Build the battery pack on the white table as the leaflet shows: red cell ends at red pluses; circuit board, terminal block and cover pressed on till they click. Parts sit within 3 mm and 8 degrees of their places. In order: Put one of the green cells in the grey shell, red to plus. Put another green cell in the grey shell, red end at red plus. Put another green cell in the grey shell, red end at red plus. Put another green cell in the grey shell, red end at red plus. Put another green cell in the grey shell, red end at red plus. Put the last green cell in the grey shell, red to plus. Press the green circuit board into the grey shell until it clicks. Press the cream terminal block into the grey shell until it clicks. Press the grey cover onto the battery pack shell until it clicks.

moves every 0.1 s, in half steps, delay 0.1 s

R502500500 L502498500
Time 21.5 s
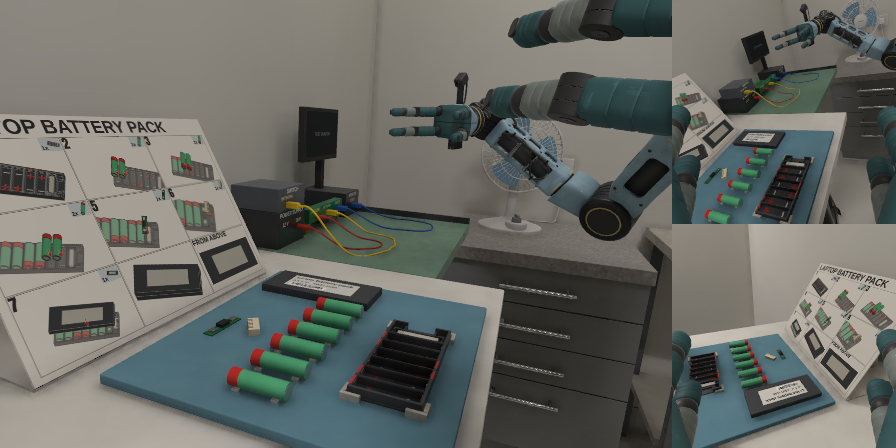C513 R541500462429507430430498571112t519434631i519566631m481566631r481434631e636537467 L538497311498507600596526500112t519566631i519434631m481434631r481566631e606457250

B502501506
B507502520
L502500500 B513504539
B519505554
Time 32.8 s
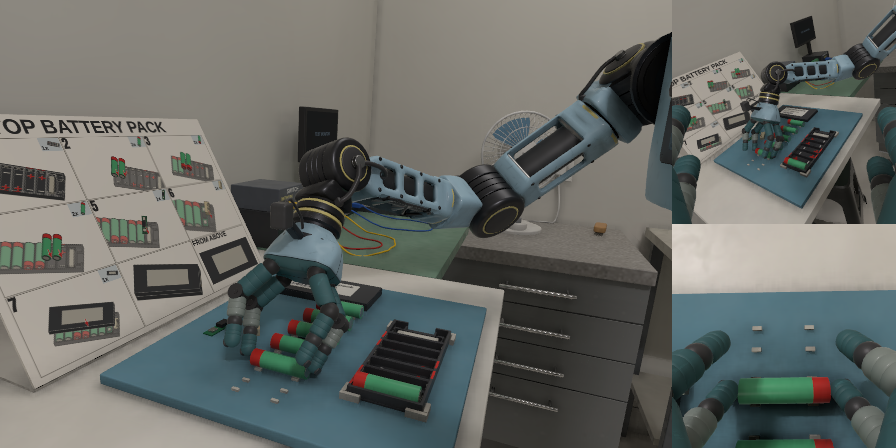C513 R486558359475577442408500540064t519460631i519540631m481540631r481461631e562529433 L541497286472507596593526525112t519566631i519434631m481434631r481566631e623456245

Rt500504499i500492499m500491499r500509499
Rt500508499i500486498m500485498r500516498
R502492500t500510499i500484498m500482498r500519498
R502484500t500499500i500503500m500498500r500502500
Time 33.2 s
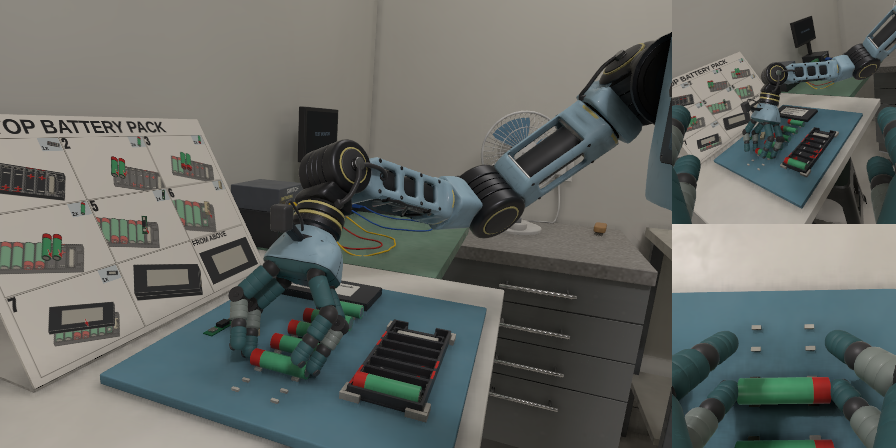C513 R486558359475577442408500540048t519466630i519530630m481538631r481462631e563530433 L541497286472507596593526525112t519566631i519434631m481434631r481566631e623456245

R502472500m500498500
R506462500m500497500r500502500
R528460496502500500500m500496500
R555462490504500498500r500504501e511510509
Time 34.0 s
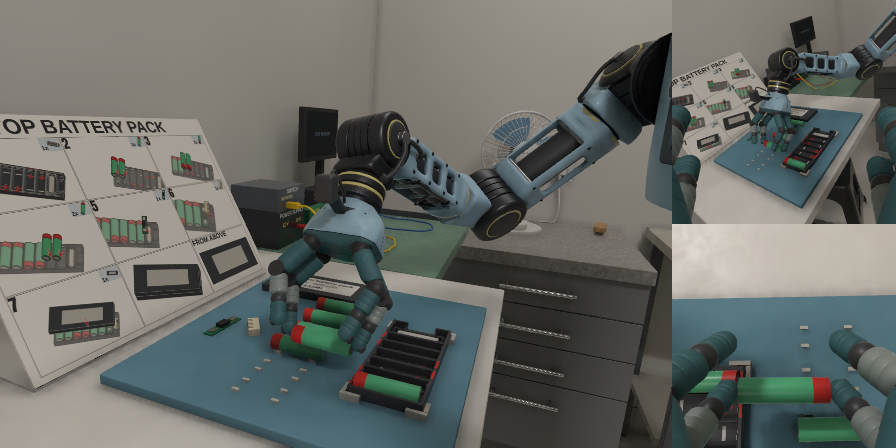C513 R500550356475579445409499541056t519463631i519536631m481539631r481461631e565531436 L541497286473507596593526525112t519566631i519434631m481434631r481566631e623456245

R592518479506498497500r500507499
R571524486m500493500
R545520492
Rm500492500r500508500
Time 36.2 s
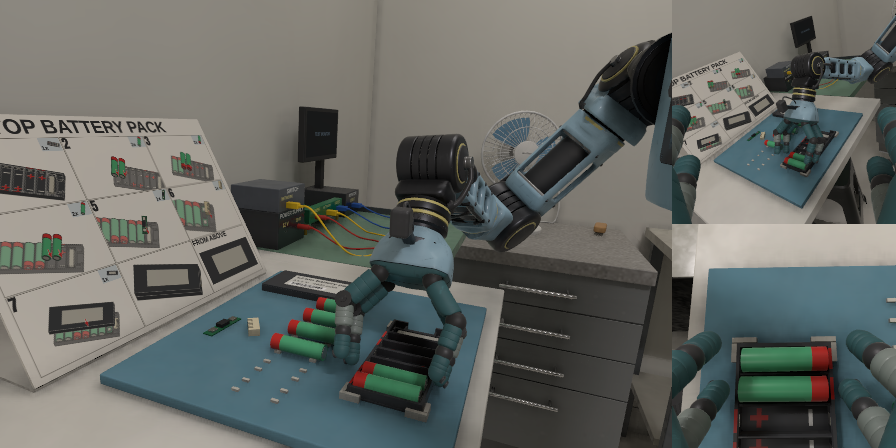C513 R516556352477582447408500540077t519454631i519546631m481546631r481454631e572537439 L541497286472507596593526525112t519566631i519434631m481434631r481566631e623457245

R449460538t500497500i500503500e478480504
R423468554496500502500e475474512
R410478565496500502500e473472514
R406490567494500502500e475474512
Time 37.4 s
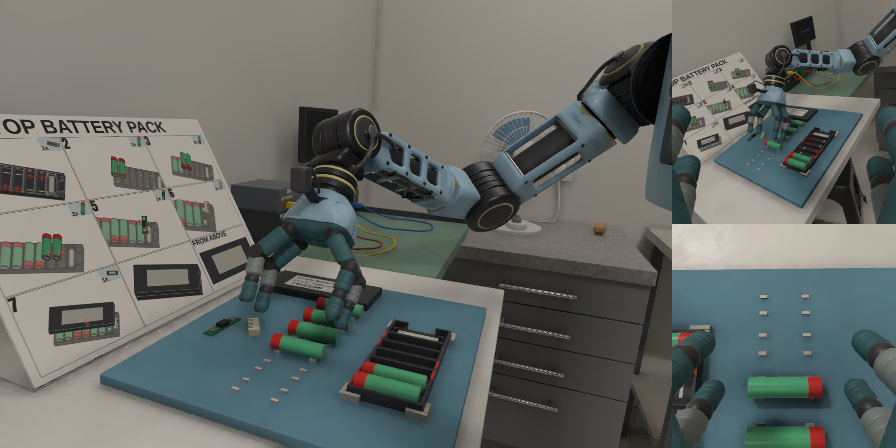C513 R491549369476579444408500539084t519450631i519550631m481550631r481451631e564529441 L541497286472507596593526525112t519566631i519434631m481434631r481566631e623457245

R502518502t500503500i500497500m500498500r500502500
R502534502t500507501i500491501m500492501r500508501
R502544502t500503500i500497500m500498500r500502500
R502542502t500506500i500491500m500492500r500508500
R502530502500502502500i500496500m500493499r500507499
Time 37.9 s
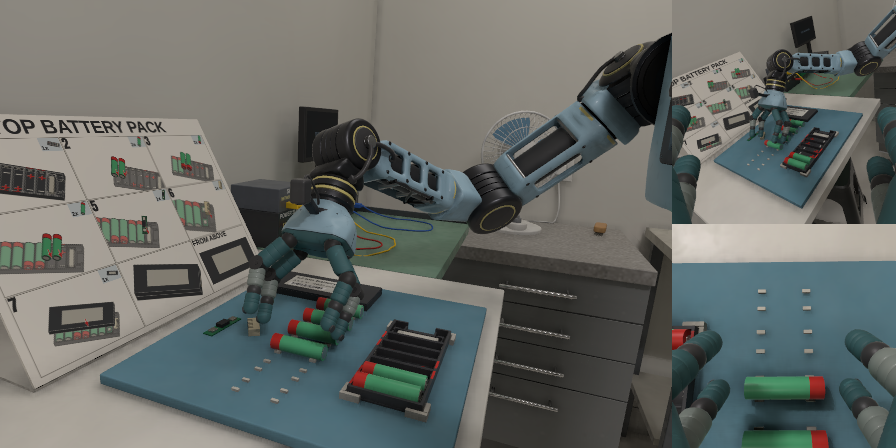C513 R491554369476579444408500539074t519454631i519545631m481546632r481455632e565530441 L541497286472507596593526525112t519566631i519434631m481434631r481566631e623457245

R504520502t500505500i500496500m500491499r500508499
Rt500505500i500495500m500496500r500504500
R502504502500500500500t500505500m500500499r500501500
Rt500502500m500495500r500505500
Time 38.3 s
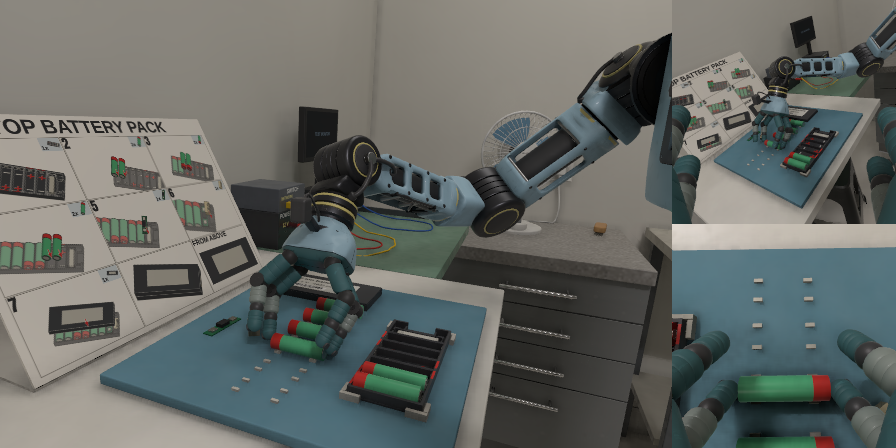C513 R491558369475579444408500540065t519459631i519541631m481540631r481461631e567531441 L541497286472507596593526525112t519566631i519434631m481434631r481566631e623457245

Rt500505500i500491499m500488499r500511499
R502492502t500509499i500486498m500482498r500518498
R502482502i500486498m500482498r500518498
R502462502t500498500i500505500m500498500r500502500e492494497
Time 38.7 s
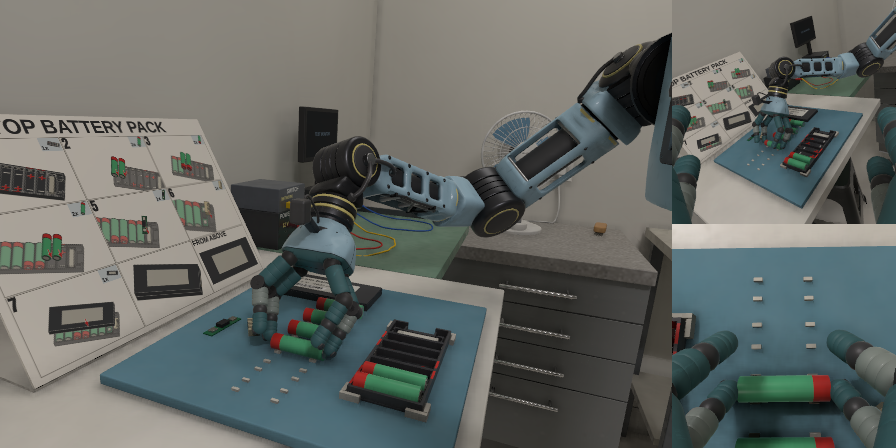C513 R491558369476579444408500540050t519466631i519532631m481538631r481462631e566531441 L541497286472507596593526525112t519566631i519434631m481434631r481566631e623457245

R502446502r500502500e488490497
R502452500i500510501m500497500
Rm500496500r500504500
Rm500495500
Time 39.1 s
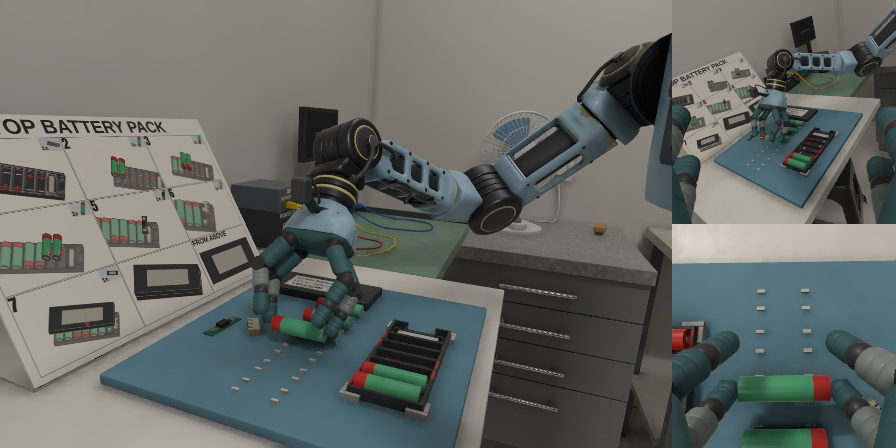C513 R491551369476579444408500540054t519464631i519535631m481539631r481461631e565530441 L541497286472507596593526525112t519566631i519434631m481434631r481566631e623457245

Rr500505500
Rm500494500
Rr500506499
R506496500500510500500
R510492499502528498500m500493499r500507499
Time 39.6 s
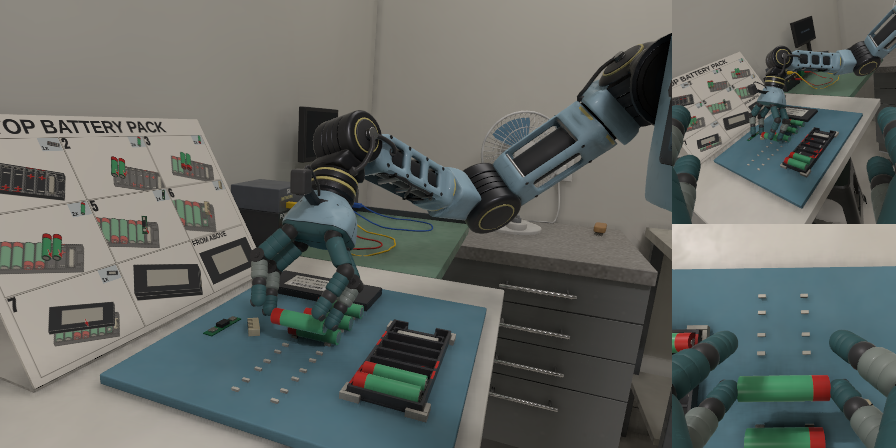C513 R491550369476579444408500540056t519464631i519536631m481539631r481461631e565529441 L541497286472507596593526525112t519566631i519434631m481434631r481566631e623457245

R516488495506550497500
R521486494508570495500e513518483
R525486492508584495500m500492499r500508499e511520469
R527488490507594493500m500492500r500508500e497506468
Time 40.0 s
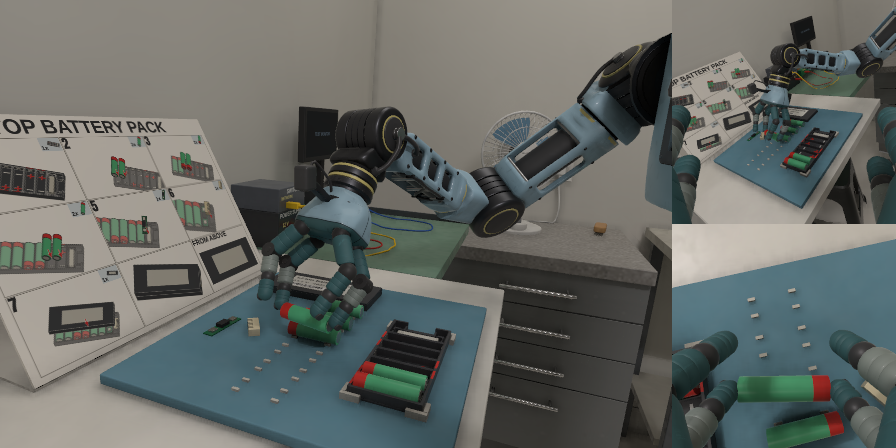C513 R493549368463582455423500563056t519464631i519536631m481539631r481461631e566531440 L541496286472507596593526525112t519566631i519434631m481434631r481566631e623457245

R527488492507600491500m500491500e474482476
R527490492505602490500r500509500e453458480
R526494496505602488500e442442477
R526496496503602488500m500491499r500510499e439434467
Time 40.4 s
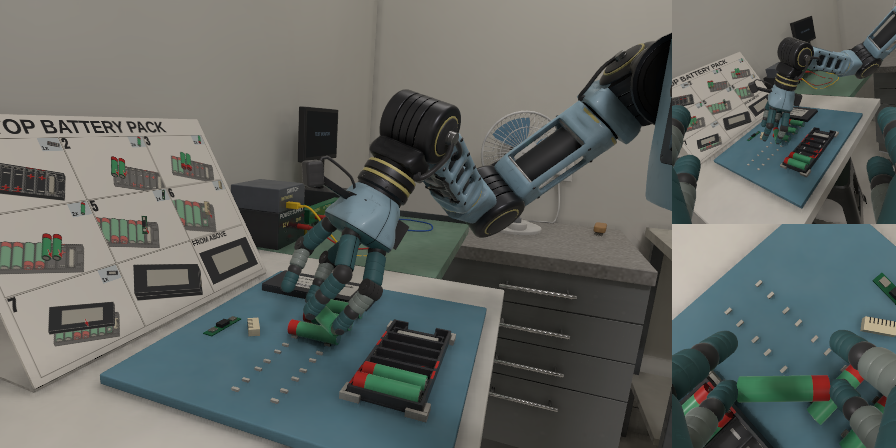C513 R496547367450585482467500594056t519464631i519536631m481538631r481461631e564530436 L541497286472507596593526525112t519566631i519434631m481434631r481566631e623457245

R528496498501602486500m500490499e439430457
R530496498499602488500r500510499e444428451
R532498499497602488500r500511499e450428450
R532500501495602488500m500489499e458430448
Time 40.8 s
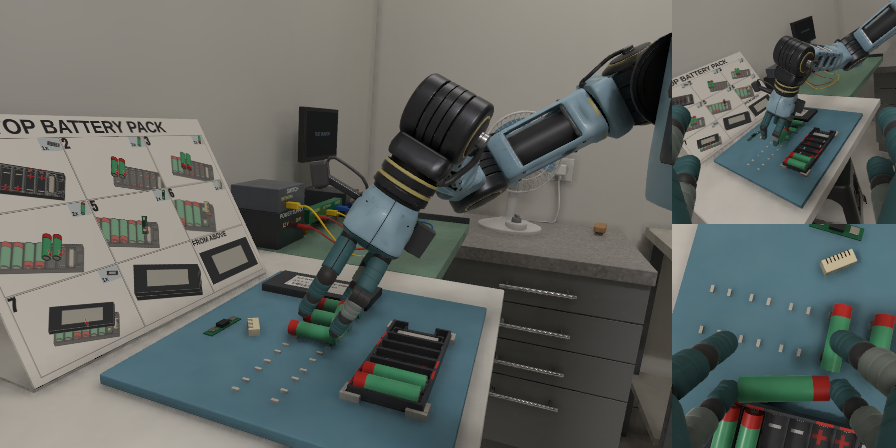C513 R501547367455589511523500597056t519464631i519536631m481538631r481462631e554520431 L541497286472507596593526525112t519566631i519434631m481434631r481566631e623456245

R534500501493602487500e466434453
R534500499493602489500r500512499e472436454
R536502499491602491500m500488499e477442462
R538506497491602491500e481444466
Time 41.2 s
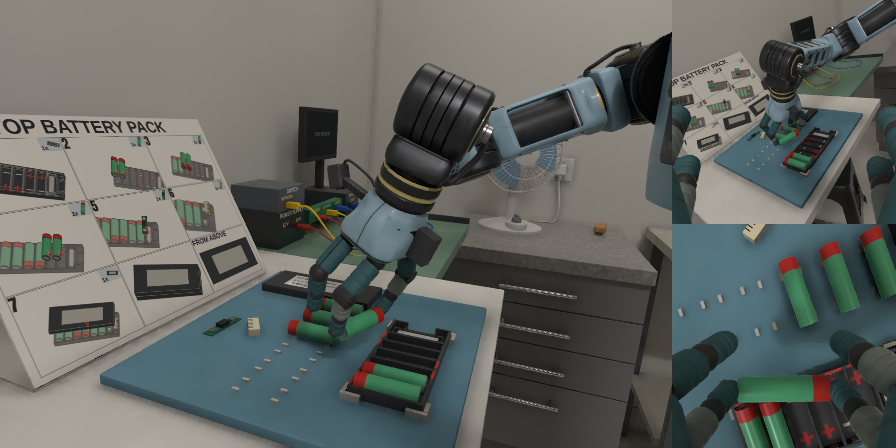C513 R506548367472592529572500569056t519464631i519536631m481538631r481462631e548509423 L541497286472507596593526525112t519566631i519434631m481434631r481566631e623456245

R540508497489602493500r500513499e484446477
R543510495486602495500m500487498e485446487
R543512493486602497500e488454495
R543516491486600499500e490460499
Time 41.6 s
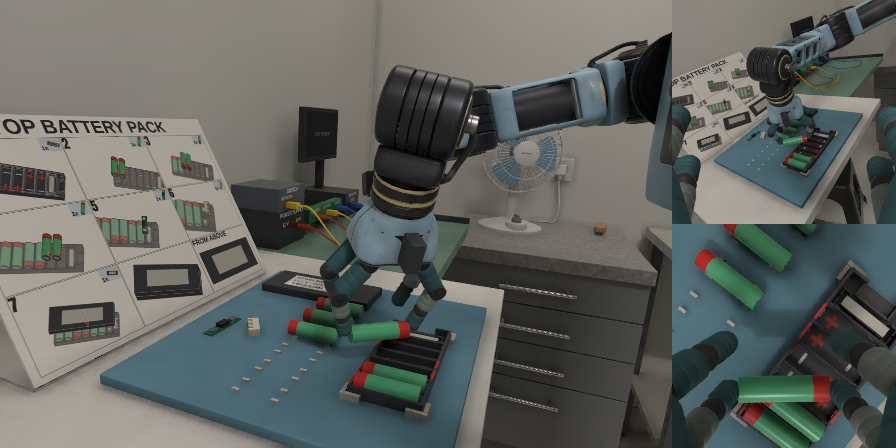C513 R513550366493594533598501519056t519464631i519536631m481538631r481462631e545500419 L541497286472507596593526525112t519566631i519434631m481434631r481566631e623456245

R541520491488590499500m500487498r500514498e494468505
R537522491488578499500m500486498e495476510
R529520494490558499500r500515498e497488510
R516512495494536500500
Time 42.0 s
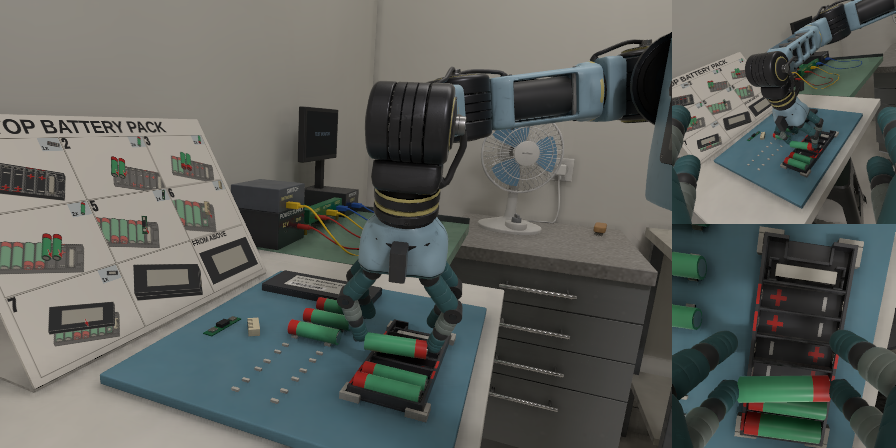C513 R519553364508596527596501470056t519464631i519536631m481538631r481462631e544494420 L541497286472507596593526525112t519566631i519434631m481434631r481566631e623456245

R508506499r500515498
Rm500485498
Rr500516498
hold
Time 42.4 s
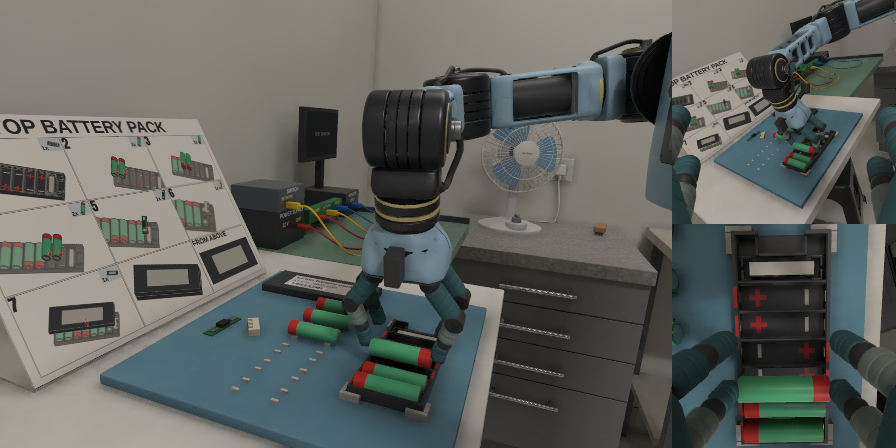C513 R521554364511596524592500460056t519464631i519536631m481538631r481462631e544494421 L541497286472507596593526525112t519566631i519434631m481434631r481566631e623456245

R504500502
R504508502498498502500m500484498
R504516504r500517497
R502520504
R502518502t500494500i500507500m500490499r500511498
R502514502t500489500i500511500m500495501r500505500
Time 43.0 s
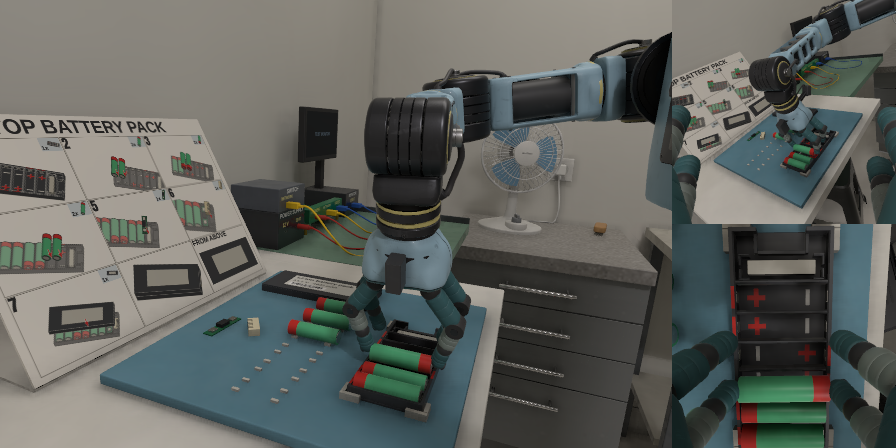C513 R521556364510597524592500461056t519464631i519536631m481538631r481462631e544495422 L541497286472507596593526525112t519566631i519434631m481434631r481566631e623456245

R502512502m500497501r500503500
Rm500498501r500502501
R502502502m500499500r500501500
R502498502m500501500r500499501
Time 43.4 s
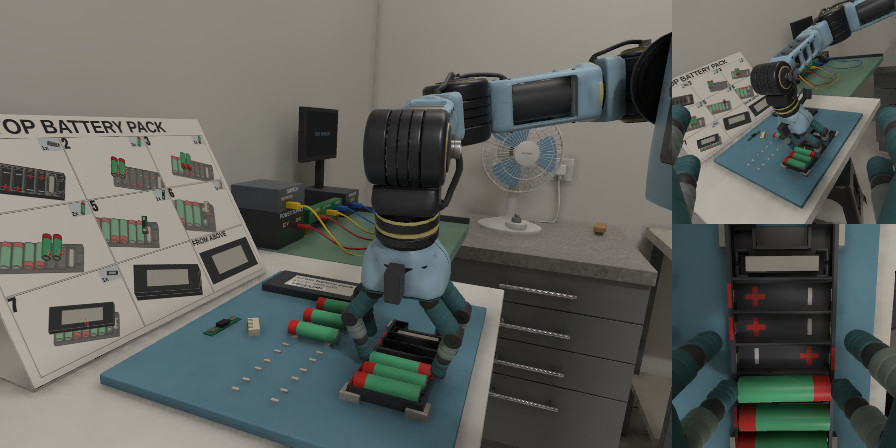C513 R521558364510597524592500461076t519453631i519546631m481539632r481461631e544496421 L541497286472507596593526525112t519566631i519434631m481434631r481566631e623456245

R502492502m500502500r500498500
R502480502m500503500r500497500
R500466504t500497500i500503500m500508500r500493500
R484458519m500508499r500491500
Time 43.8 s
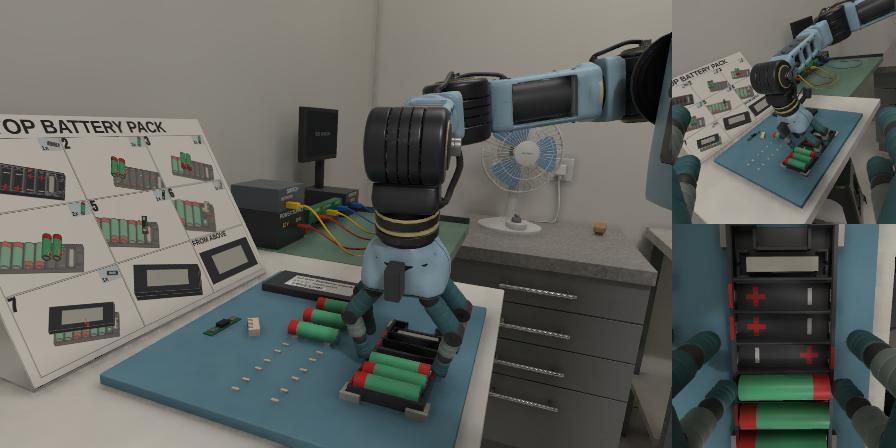C513 R521558364510597524592500461078t519453631i519547631m481541632r481459631e544495422 L541497286472507596593526525112t519566631i519434631m481434631r481566631e623456245

R465456535m500507499
R439464559
R422472574
R413484581
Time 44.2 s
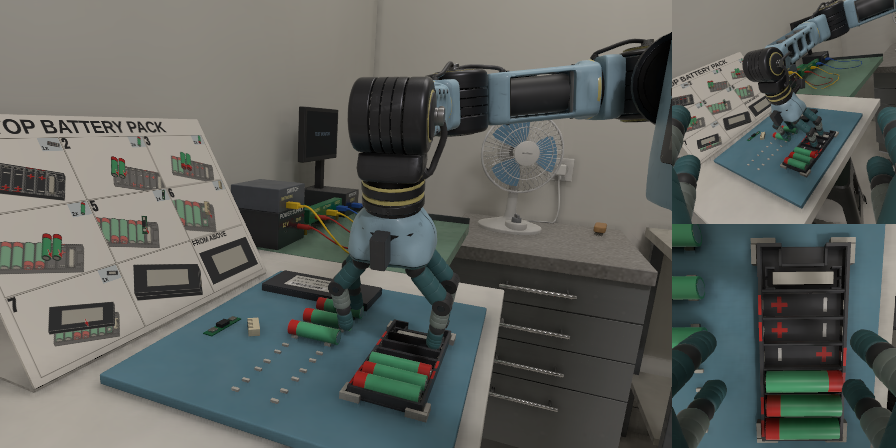C513 R516551368510597524592500461083t519450631i519549631m481549631r481451631e544492424 L542497286472507596593526525112t519566631i519434631m481434631r481566631e623456245

R417494579m500501500
R430504567
R445510554
R467510533
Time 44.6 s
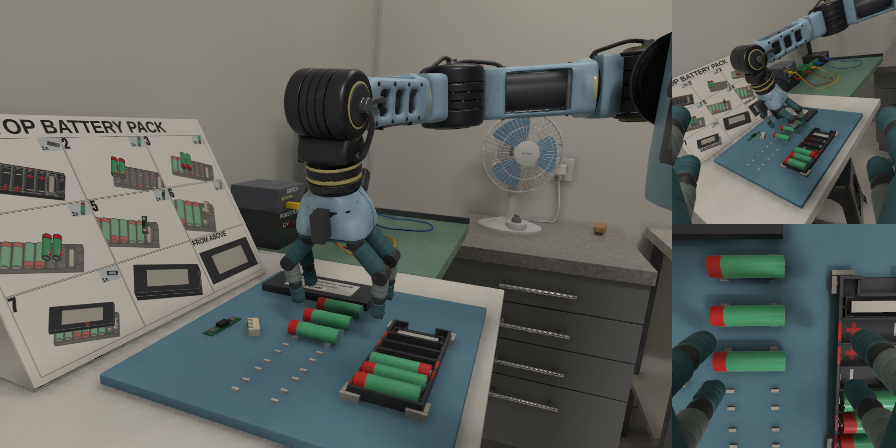C513 R502550381511597523592499461083t519450631i519549631m481550631r481451631e544490428 L541497286472507596593526525112t519566631i519434631m481434631r481566631e623456245

R484506519
hold
hold
hold
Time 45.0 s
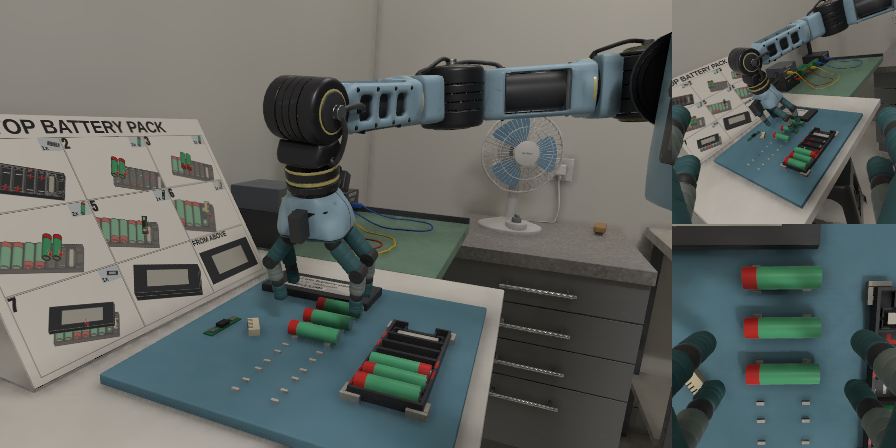C513 R498551385510597524592500461083t519450631i519549631m481550631r481451631e544490428 L541497286472507596593526525112t519566631i519434631m481434631r481566631e623456245

R502518502t500501500i500499500m500499500
R500534502t500505501i500493501m500493501r500505501
R500544502t500503500i500498500m500497500r500502499
R502540502t500504500i500494500m500494500r500505500
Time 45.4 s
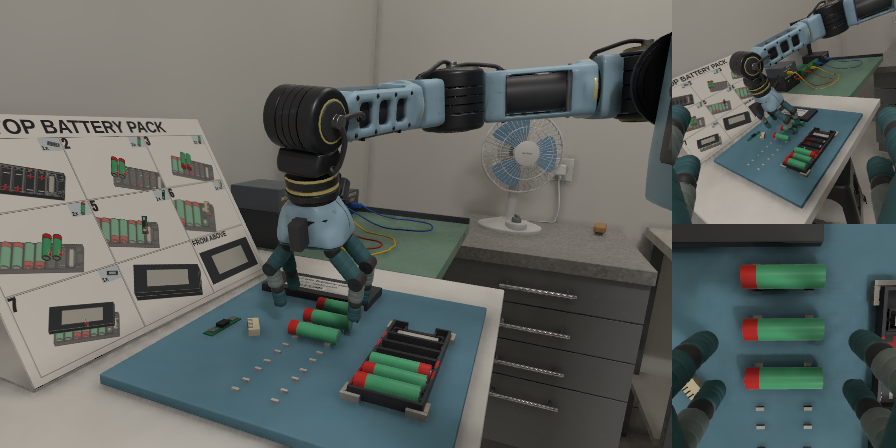C513 R498554385510597524592500461078t519453631i519547631m481547631r481452632e544491428 L541497286472507596593526525112t519566631i519434631m481434631r481566631e623456245

R502530502498498502500t500503500r500502500
R504520502t500505500i500495500m500496500r500510500
Rt500505500i500495500m500495500r500504500
R502504502500500500500t500504500i500495500m500495500r500504500
